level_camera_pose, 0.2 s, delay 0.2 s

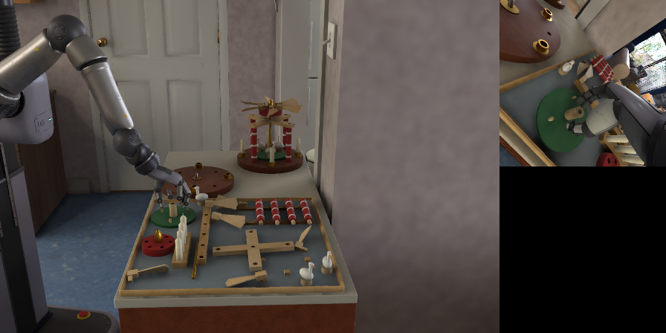R -203 551 1195, 0 100 0, 99 0 12, 36, tips 13 15 104, 20 64 105, 5 63 105, -8 34 56. Base. Camera 598, 0 35 94, 100 1 0
R449638549500600500599500512036t500500500i500500500m500500500r500500500 B500500500

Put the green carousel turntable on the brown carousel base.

R449638549500600500599500512023t500507500i500492500m500493500
